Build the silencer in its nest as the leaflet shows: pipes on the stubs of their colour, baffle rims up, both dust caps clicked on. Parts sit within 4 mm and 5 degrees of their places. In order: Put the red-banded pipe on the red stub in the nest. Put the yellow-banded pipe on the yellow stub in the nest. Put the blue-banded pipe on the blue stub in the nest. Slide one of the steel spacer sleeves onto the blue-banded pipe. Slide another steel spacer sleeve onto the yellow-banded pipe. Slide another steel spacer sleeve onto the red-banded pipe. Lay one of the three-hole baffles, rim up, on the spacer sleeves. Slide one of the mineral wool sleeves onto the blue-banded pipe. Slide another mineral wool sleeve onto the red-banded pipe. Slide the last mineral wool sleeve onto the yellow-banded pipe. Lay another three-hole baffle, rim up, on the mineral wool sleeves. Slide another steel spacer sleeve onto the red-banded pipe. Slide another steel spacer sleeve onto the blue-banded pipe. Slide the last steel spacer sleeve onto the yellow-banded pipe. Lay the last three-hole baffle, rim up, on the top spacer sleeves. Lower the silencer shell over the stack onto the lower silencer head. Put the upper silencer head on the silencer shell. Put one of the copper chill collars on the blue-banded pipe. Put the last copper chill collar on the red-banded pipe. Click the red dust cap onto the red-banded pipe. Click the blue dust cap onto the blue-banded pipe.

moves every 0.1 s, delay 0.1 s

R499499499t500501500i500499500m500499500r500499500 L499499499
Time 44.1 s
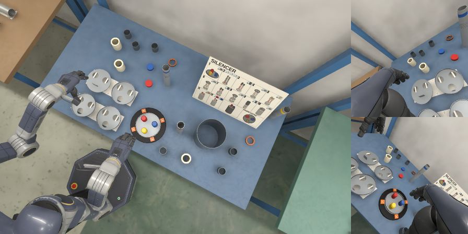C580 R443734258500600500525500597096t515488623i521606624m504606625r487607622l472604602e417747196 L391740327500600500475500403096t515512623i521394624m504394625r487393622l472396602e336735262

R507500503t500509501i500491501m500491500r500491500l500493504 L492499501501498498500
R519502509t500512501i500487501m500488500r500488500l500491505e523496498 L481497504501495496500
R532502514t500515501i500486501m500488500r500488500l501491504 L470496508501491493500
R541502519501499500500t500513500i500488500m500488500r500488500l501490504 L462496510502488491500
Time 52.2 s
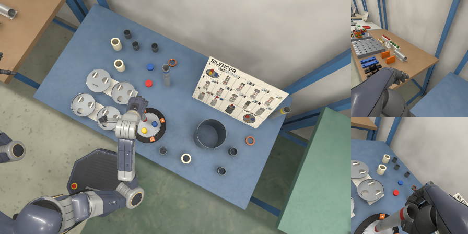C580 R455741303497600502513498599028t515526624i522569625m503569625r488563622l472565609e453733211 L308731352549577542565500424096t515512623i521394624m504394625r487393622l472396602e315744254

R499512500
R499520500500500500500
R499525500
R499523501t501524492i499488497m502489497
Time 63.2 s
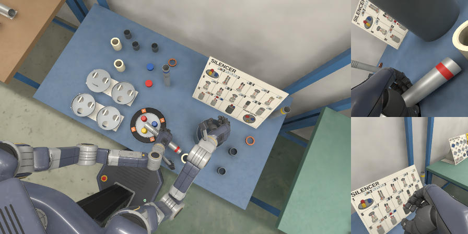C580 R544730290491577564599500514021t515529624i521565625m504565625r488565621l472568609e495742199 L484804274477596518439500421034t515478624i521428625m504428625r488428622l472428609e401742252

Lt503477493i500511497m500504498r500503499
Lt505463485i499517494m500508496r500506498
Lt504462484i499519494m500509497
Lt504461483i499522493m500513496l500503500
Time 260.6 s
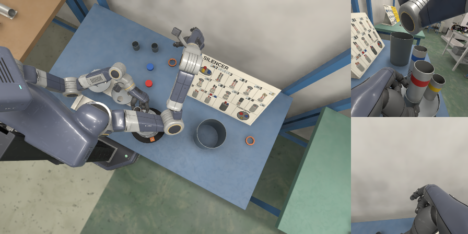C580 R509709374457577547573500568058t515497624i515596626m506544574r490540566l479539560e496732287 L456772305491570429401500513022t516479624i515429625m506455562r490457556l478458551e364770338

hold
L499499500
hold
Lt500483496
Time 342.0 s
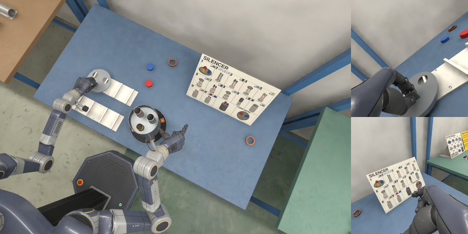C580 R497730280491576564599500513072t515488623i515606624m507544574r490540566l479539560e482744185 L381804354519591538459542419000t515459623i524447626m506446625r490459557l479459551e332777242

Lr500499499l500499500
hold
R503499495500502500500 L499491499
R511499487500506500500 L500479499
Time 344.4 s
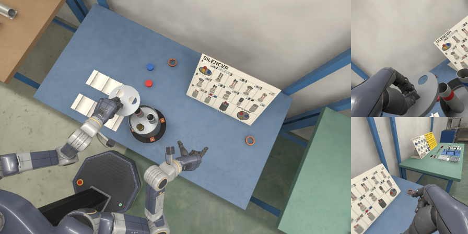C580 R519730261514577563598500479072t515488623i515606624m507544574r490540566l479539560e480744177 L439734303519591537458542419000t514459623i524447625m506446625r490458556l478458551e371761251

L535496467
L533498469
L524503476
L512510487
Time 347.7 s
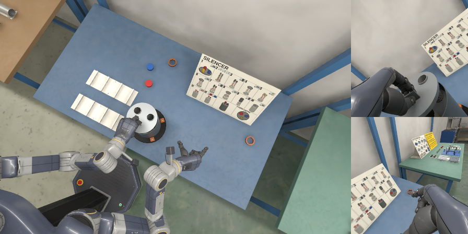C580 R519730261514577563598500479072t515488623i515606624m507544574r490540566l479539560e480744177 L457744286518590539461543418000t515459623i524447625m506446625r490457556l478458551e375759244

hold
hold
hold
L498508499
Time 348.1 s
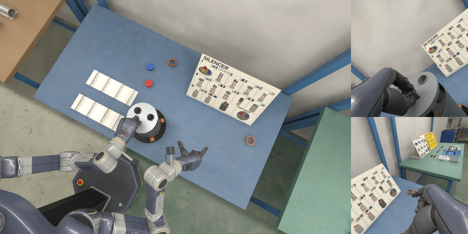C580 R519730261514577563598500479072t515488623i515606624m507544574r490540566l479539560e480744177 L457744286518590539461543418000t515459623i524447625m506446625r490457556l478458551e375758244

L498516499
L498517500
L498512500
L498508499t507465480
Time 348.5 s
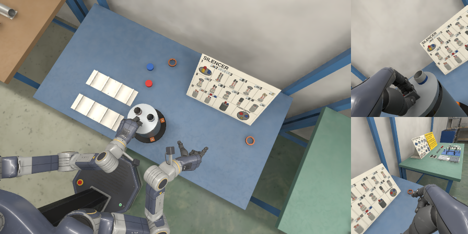C580 R519730261514577563598500479072t515488623i515606624m507544574r490540566l479539560e480744177 L457750286518590539461543418000t515459623i524447625m506446625r490457556l478458551e373761244

L499506499
L499506499
L498506499
L498503499
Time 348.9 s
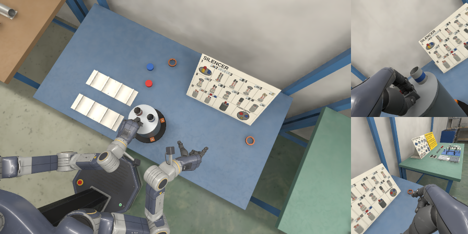C580 R519730261514577563598500479072t515488623i515606624m507544574r490540566l479539560e480744177 L457754286518590539462543418000t515460623i524447625m506446625r490457556l478458551e371762243

hold
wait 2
L499500500500500500500t505472487i496517492m499516491
Lt501490497i499506498m500506498
Lt500501500i501499500m499499500
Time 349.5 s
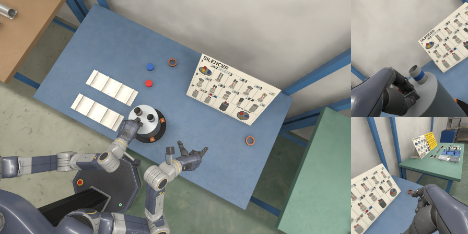C580 R519730261514577563598500479072t515488623i515606624m507544574r490540566l479539560e480744177 L457755286518590539461543418000t514460623i522447625m506446625r490457556l478458551e370763243

Lt500502500i502498500m499498500
Lt500503499i500497499m499497499
Lt500503500i500496500m500496500
Lt501507500i500493500m500494500r500502504l501502502
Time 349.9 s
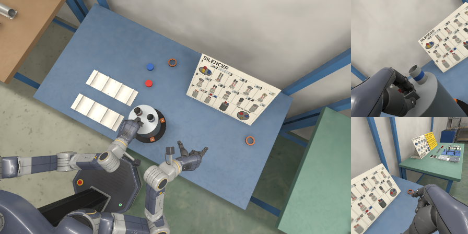C580 R519730261514577563598500479072t515488623i515606624m507544574r490540566l479539560e480744177 L457755286518590539461543418004t514462623i523444625m506443625r490457556l478458551e370763243

Lt501509501r500501504l501503503
Lt501509501m501497500r500502507l500502505
L498500499t501509502r500500504
Lt500508502r500500503l500500502
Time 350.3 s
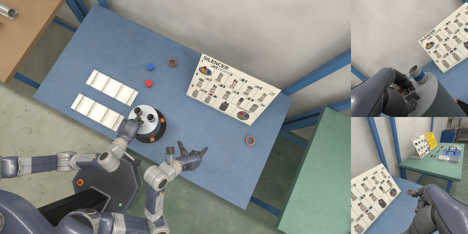C580 R519730261514577563598500479072t515488623i515606624m507544574r490540566l479539560e480744177 L457755287518590539462543418014t515466623i523438625m506438625r490459560l479461554e370763243

Lt500508502r500500502l501500502
Lt500508502r500500502
Lt500508502r500500502l501500502
Lt500508502l500500502
R500501500t500506501i500496501 L499500499t500509502r500501501
R503510502t500514502i500489502 L499489499t499509502r500501501
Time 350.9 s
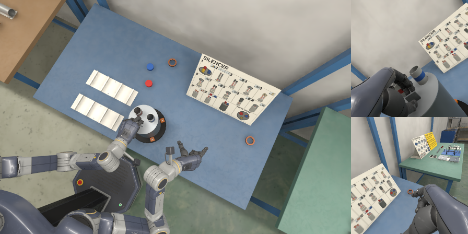C580 R519730261514577563598500479072t515488623i515606624m507544574r490540566l479539560e480744177 L457755287518590539462543418016t516468624i523437625m506437625r490459565l479461559e370763244

R508520504t500514501i500489501 L498477497
R512529506e488514495 L494465490t500499500
R515536507i500496500e486515495 L487461485500499499500t500494499
R516540507t500495500i500496501l500500499e484517497 L475469496498497497500t500493499
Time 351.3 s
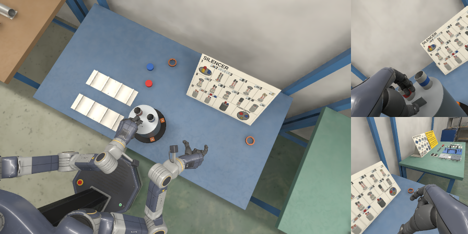C580 R523739263513577563598500479052t515502626i515594625m507544574r490540566l479539560e477749176 L456746285518590539462543418024t515476626i523437625m506437625r490460566l478461559e374760243

R515541508t500492498i500498500l500499500e485516499 L464480511496494494500e495504499
R514538509t500499499i500501500e487513501 L459489524495492492500
R514534508t501506500i501496500m500500499l500500499e490510502 L458494529495491492500
R511527505t500501500i500499500m499500500l500501500e493507502 L458497530496491492500
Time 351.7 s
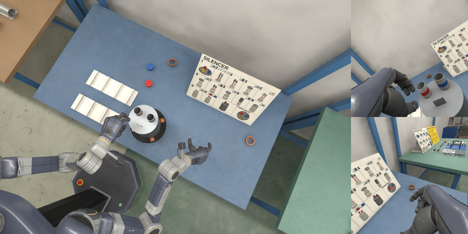C580 R530757267513577563598500479055t515498625i515591626m507544574r490540566l479539560e471755176 L443736288523591536472541413017t515470625i523437625m506437625r490460566l478461559e373761243

R507518503t500501500i500499500e496505501 L459497530496492492500
R503508501t500506500i500494500m500500499r500501499l500500499e498502501 L459497531495492492500
Rt500499500i500499500m501500500r500501500l500499500e499501501 L460497532495491492500
Rt500505500i500495500m500500499r500500499l500500499 L463497535495491492500
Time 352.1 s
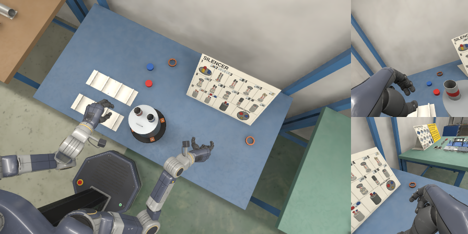C580 R534766269513576563598500479049t515503625i515588626m506544574r490540565l479540559e469757176 L425735302530590532488537408017t515469625i523437625m506437625r490460566l478461559e367765246

R498499500t500499500i500505500m500500501r500500501l500500501 L466497537495491492500
L467497539496491492500
L467497539496492491500
L466496538496492491500
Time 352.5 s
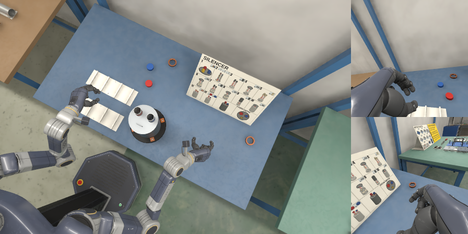C580 R534766269514576563598500479048t515504625i515589626m506544574r491540566l478539559e468758176 L410734319537588530505530405017t515469625i523437625m506437625r490460566l478461559e365765251

L464497536496492492500
L461498533496492493500
R499499499 L459497531496492493500
L457497528496492492500
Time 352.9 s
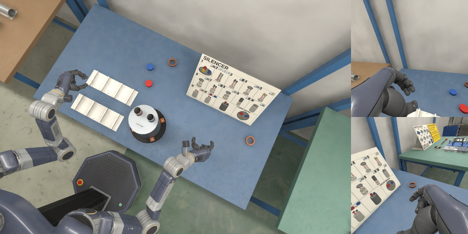C580 R534766269514576563598500479049t515503625i515590626m506544574r490540566l478539560e468758176 L395733335544585529520522405017t515469625i523437625m506437625r490460566l478461559e365763259

L455498525496492492500
L454497522496492492500
L453497519495492492500
L454497516495492492500
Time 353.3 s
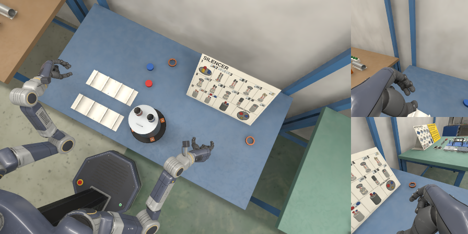C580 R534766269514576563598500479049t515503625i515590626m506544574r491540566l478539560e468758176 L376731347551581529534512407017t515469625i523437625m506437625r490460566l478461559e364760267

L457498514496492493500
L466498510497494495500
L477498506498496496500e500492511
L488499503
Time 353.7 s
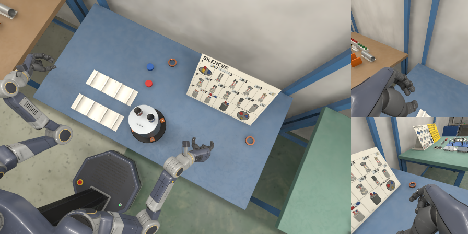C580 R534766269514576563598500479049t515503625i515590626m506544574r491540566l478539560e468758176 L358730353556577529544502410017t515469625i523437625m506437625r490460566l478461559e362755276

hold
hold
L499500499
hold
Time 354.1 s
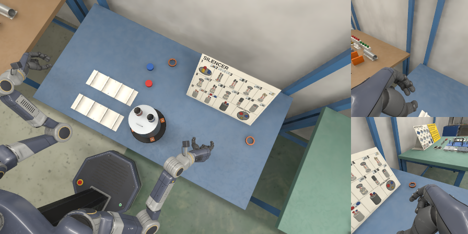C580 R534766269514576563598500479049t515503625i515590626m506544574r491540566l478539560e468758176 L356730354557577530546500411017t515469625i523437625m506437625r490460566l478461559e362754278

hold
hold
L499500499
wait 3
B502494500
B504482500
B507470501
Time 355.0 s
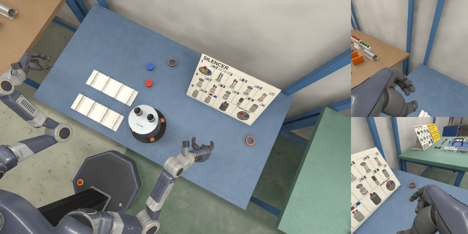C580 R534765268514576563598500479049t515503625i515590626m506544574r490540566l478539560e469758176 L356730354557577530546500411017t515469625i523437625m506437625r490460566l478461559e363754277

B510459501
B513451500
R502501499501500500500 B514445500
B515443501
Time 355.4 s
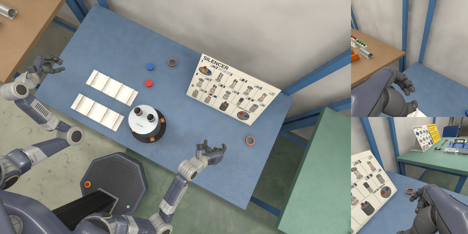C580 R552766265514577563598500479049t515503625i515590626m506544574r491540566l478539560e486758172 L373730350557577530546500411017t515469625i523437625m506437625r490460566l478461559e380754273

R498498499 L498500499 B514444501
B513447501
B512452501
B510460500
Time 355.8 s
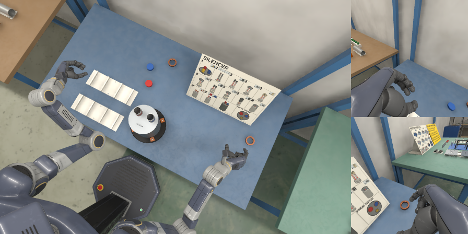C580 R577766259514576564598500479049t515503625i515590626m506544574r490540566l478539560e511758167 L399730344557577530546501411017t515469625i523437625m506437625r490460566l478461559e405755267

B507471500
B505483500
hold
hold
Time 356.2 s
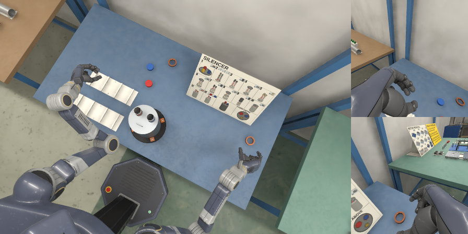C580 R591766256513576564598500479049t515503625i515590626m506544574r490540566l478539560e525758164 L413730341556577530546501411017t515469625i523437625m506437625r490460566l478461559e418755264

hold
hold
L503499498500500500500
hold
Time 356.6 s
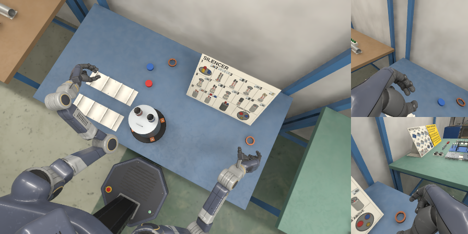C580 R590765257514576563598500479049t515503625i515590626m506544574r490540566l478539560e525758164 L411730341557577530546500411017t515469625i523437625m506437625r490460566l478461559e418755264

hold
hold
R503509501
R510522502
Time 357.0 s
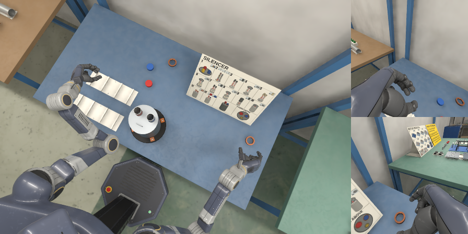C580 R591766256514576563598500479049t515503625i515590626m506544574r490540566l478539560e525758164 L412730341557577530546500411017t515469625i523437625m506437625r490460566l478461559e419755264

R514532504501501500500
R516537507e498503507
R517539508e501500508
R517540508e502500511
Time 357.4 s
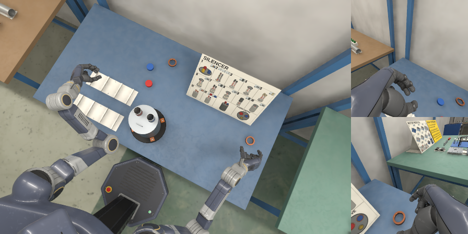C580 R597779259514576564598500479049t515503625i515591626m506544574r490540566l478539560e523760166 L412730341557577530546500411017t515469625i523437625m506437625r490460566l478461559e419755264

R515538508e503500513
R513534507e504498514
R511526505
R507518504
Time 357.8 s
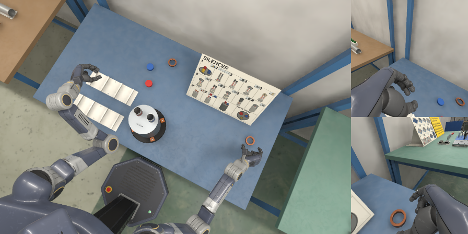C580 R604796262514576564598500479049t515503625i515591626m506544574r490540566l478539560e525759171 L412730341557577530546500411017t515469625i523437625m506437625r490460566l478461559e419755264

R503508502
hold
hold
R499499499
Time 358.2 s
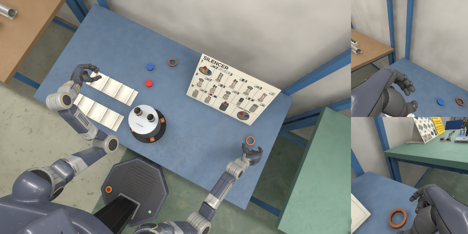C580 R606801264514575564598500478049t515503625i515591626m506544574r491540566l478539560e525759174 L412730341557577530546500411017t515469625i523437625m506437625r490460566l478461559e419755264

R499500500
R501506506
R502513512
R502516514
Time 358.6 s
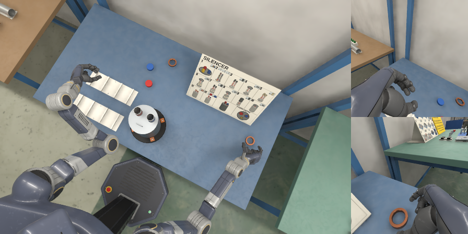C580 R607804266514575564598500478049t515503625i515591626m506544574r490540566l478539560e526759175 L412730341557577530546500411017t515469625i523437625m506437625r490460566l478461559e419755264

R502515513
R501511510
R501507507
R500503503
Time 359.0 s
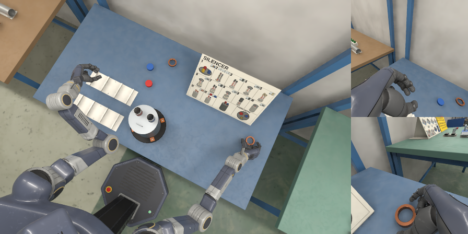C580 R608810271514575564598500478049t515503625i515590626m506544574r490540566l478539560e527757182 L412730341557577530546500411017t515469625i523437625m506437625r490460566l478461559e419754264

hold
Rt500499499
hold
R499500500
hold
Rt500509500i500493499
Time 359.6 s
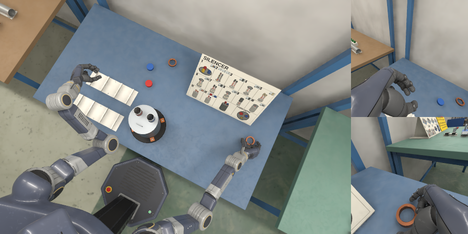C580 R608811272514575564598500478050t515503624i515591626m506544574r490540566l478539560e527757184 L412730341557577530546500411017t515469625i523437625m506437625r490460566l478461559e419754264

Rt500514500i500489499
Ri500489500
R499499499t499511500i500489500
Rt499508499i500490499m500500499r500500499l501500499
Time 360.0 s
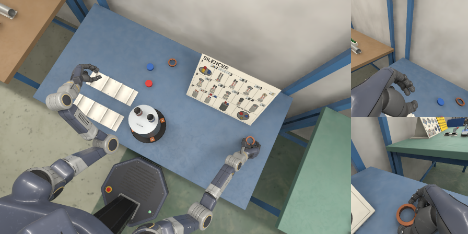C580 R608811272514575564598500478032t516515624i515580625m506544574r491540566l478539560e527757184 L412730341557577530546500411017t515469625i523437625m506437625r490460566l478461559e419755264

Rt501518497i502481497m500500497r500500497l501500497
Rt501527494i503473494
Rm500500497r500500497l501500497
Rt501529493i503471493m500500497r499500497l500500498
